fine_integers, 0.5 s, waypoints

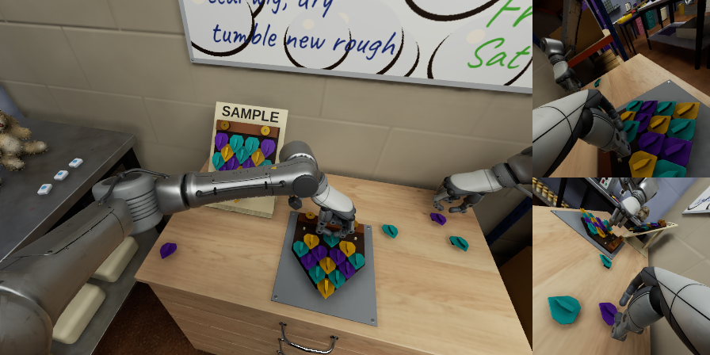R 659 -461 49, 6 5 -100, 15 99 5, 5, tips 17 35 122, 18 66 123, 7 47 80, -11 44 71. L 535 -126 63, -9 2 -100, 6 100 1, 0, tips 18 -42 122, 20 -60 123, 7 -49 67, -12 -47 60. Base. Camera 139 4 635, 72 7 -69, 9 -100 0
65886,-46083,4888,2372,30795,766,464,1719,3549,12214,1837,6598,12343,722,4668,7967,-1065,4358,7132,53550,-12552,6259,-973,-30461,-206,0,1826,-4211,12234,1980,-6005,12340,684,-4860,6746,-1153,-4705,6022,0,0,0

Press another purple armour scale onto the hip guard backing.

65930,-46038,4629,2393,30777,675,425,1765,3587,12246,1887,6574,12325,718,4681,7991,-1067,4357,7141,53731,-12872,4790,-1097,-30567,-94,0,2136,-6542,10977,2348,-3825,10998,685,-4780,6805,-1156,-4712,6024,14,-12,-3
